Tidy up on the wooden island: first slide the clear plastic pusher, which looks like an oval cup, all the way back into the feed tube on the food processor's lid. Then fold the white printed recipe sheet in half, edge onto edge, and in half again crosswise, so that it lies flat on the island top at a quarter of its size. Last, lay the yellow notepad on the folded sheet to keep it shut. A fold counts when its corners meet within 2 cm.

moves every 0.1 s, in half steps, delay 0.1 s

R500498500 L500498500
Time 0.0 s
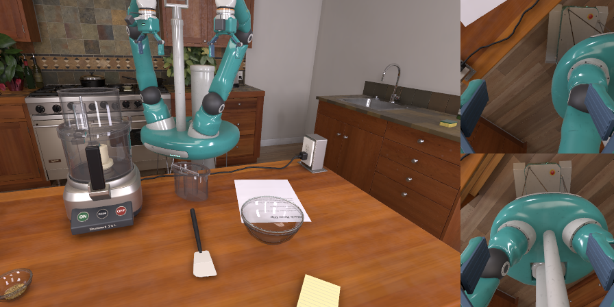C522 R419510532500600500410500543096e390484589 L495510508500600500410500544096e512486568

L495522479508504486500
L488558445520512461500
L480582421526518445500
L477590419528522441500
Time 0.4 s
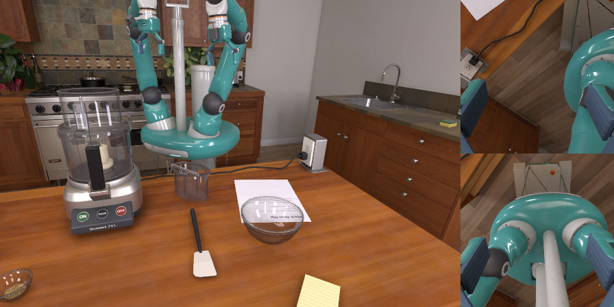C522 R419510532500600500410500543096e390484589 L493521498525596511416516551096e505485554

L477588427526528440500
L478586433523532440500
L472584436522536441500
L465582438522540444500
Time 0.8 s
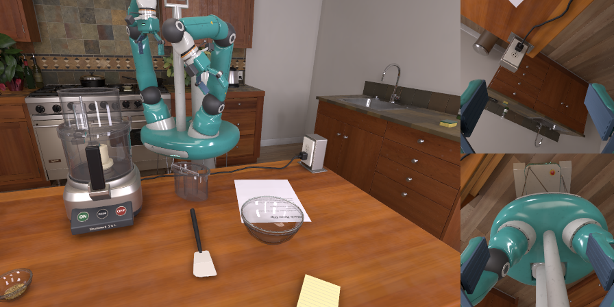C522 R419510532500600500410500543096e390484589 L487540482568572517443536573096e489490531

L461582442521544445500
L458584448518546448500
L453586454519550453500
L446588455521552454500
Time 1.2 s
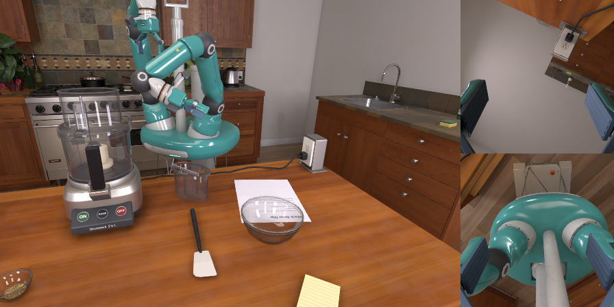C522 R419510532500600500410500544096e390484589 L478560470593538497488537592096e470502514

L441592461521552457500
L437596471521552460500
L436598481521554462500
L436600490523554467500
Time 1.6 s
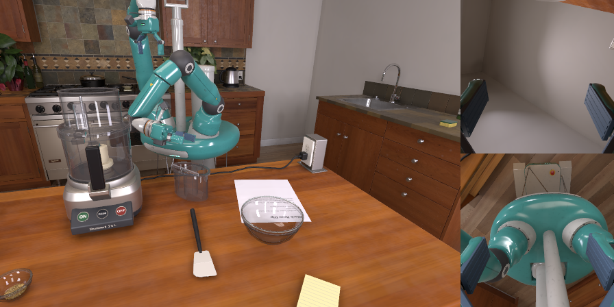C522 R419510532500600500410500544096e390484589 L466579463594513468529521593096e455515506

L445588498520546475500
L458568502515534484500
L476540502510520490500
L493514502504508496500
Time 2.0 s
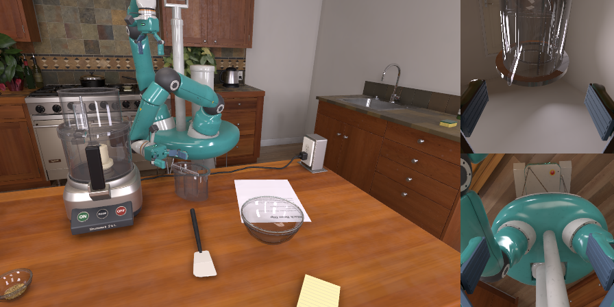C522 R419510532500600500410500544096e390484589 L454597463580503441559500580096e441532503

hold
L501496501
hold
hold
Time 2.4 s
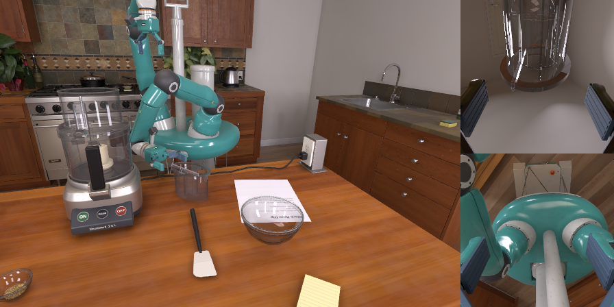C522 R419510532500600500410500544096e390484589 L454597463580503440560500580096e441532503

L501496501
L501494501
L501494501
hold
hold
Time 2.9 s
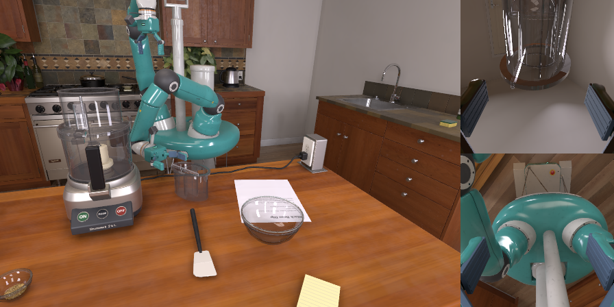C522 R419510532500600500410500544096e390484589 L454597463580503440560500580096e441531503

L521512484
L540524469499498501500
L544522467
L537512472
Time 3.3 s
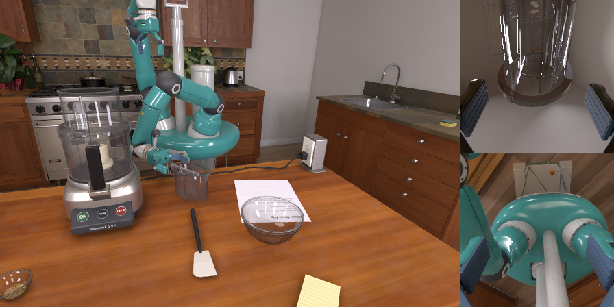C522 R419510532500600500410500544096e390484589 L460600458581503441559500581096e446535499

L530502476
L525498482
L517498491
hold
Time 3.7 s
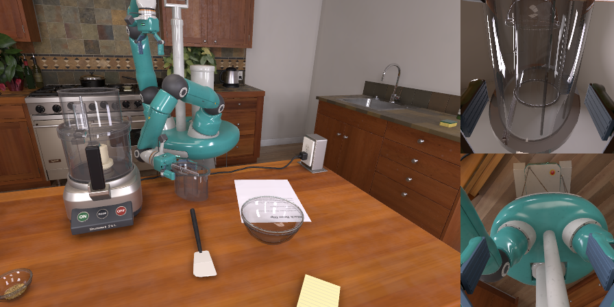C522 R419510532500600500410500544096e390484589 L466602453581503441559501581096e451535496

hold
L499498501500500500460
L500498500500500500460
L501498501500500500460
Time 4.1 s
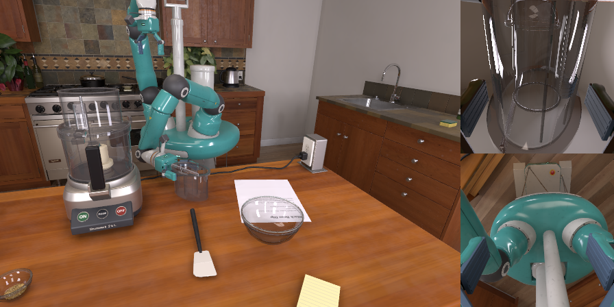C522 R419510532500600500410500544096e390484589 L466602453580503441559501581096e451536496

hold
L501496501500500500460
L500496500500500500460
L500496500500500500490
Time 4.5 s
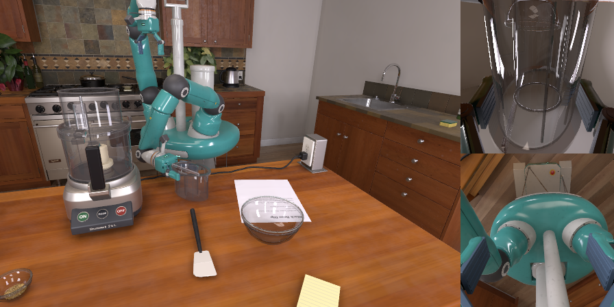C522 R419510532500600500410500544096e390484589 L466602453580503441559500581077e451535496

L499498501499500499490
L500498503500500500490
L501498501500500500500
hold
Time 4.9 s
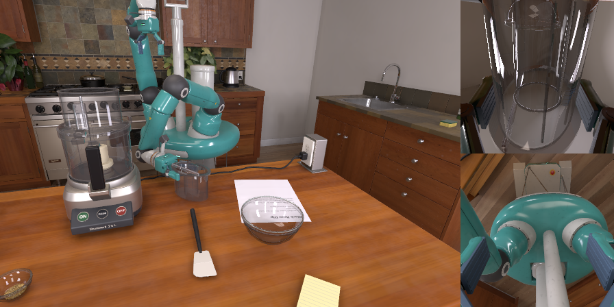C522 R419510532500600500410500544096e390484589 L466602453580503441559500580077e451536496

hold
hold
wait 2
L500468500
L500436500500502500500
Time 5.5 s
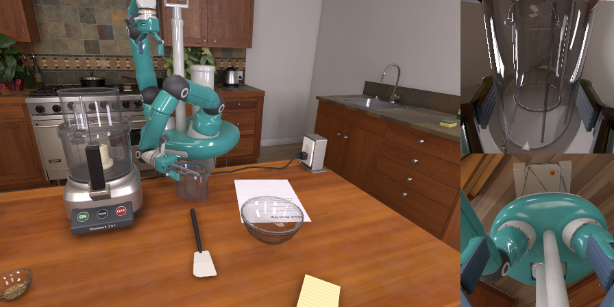C522 R419510532500600500410500544096e390484589 L466600453580502441559500580077e452534497

L496414502500510500500
L493404502500520500500
L492396500500526500500
L490394499499532499500
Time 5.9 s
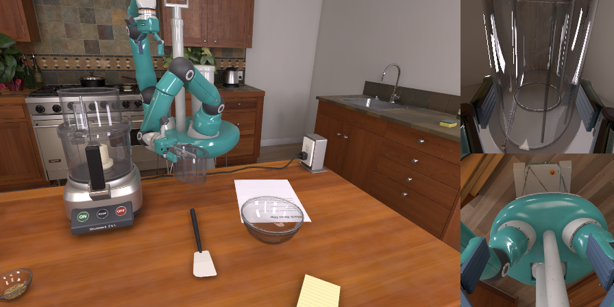C522 R419510532500600500410500544096e390484589 L465580453572503430570500572077e458515505

L489392498499534499500
L489392498500534500500
L489392498499534501500
L490394499497534500500
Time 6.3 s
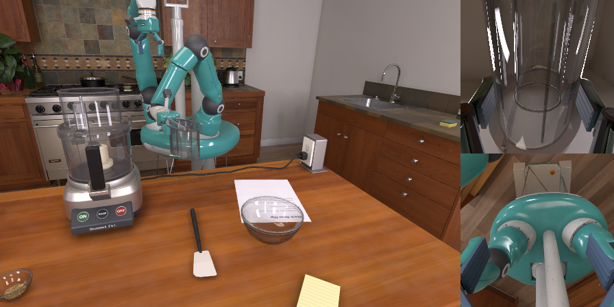C522 R419510532500600500410500544096e390484589 L462556452551503414586501551077e473497520

L490400499499534499500
L491404497500536500500
L494408497500536500500
L496412499500534500500
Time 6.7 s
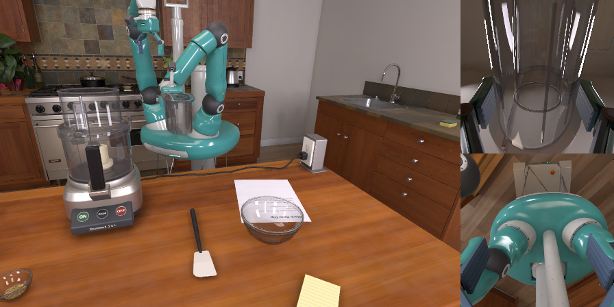C522 R419510532500600500410500544096e390484589 L460536452526503404596500526077e491487538

L496416499500534500500
L494418497499536501500
L496420499497536500500
L500422497500534500500
